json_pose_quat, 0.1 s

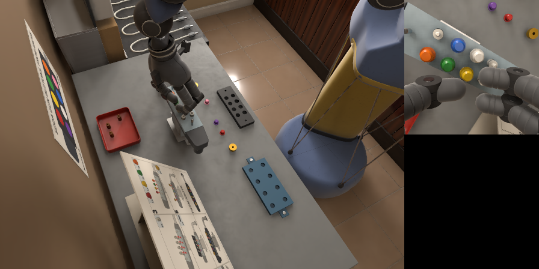R 582 -705 168, -1 18 -98, 30 94 17, 11, tips 0 -17 159, 15 16 160, -15 15 160. Base. Camera 992 -527 769, -49 -12 -86, -34 94 6
{"arm": {"position": [0.582, -0.705, 0.168], "rotation": [0.017, -0.151, -0.984, -0.089], "gripper": 0.011, "thumb": [0.000, -0.017, 0.159], "index": [0.015, 0.016, 0.160], "middle": [-0.015, 0.015, 0.160]}, "base": [0.000, 0.000, 0.000]}

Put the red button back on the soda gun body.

{"arm": {"position": [0.565, -0.674, 0.179], "rotation": [0.016, -0.112, -0.990, -0.083], "middle": [-0.015, 0.015, 0.159]}}
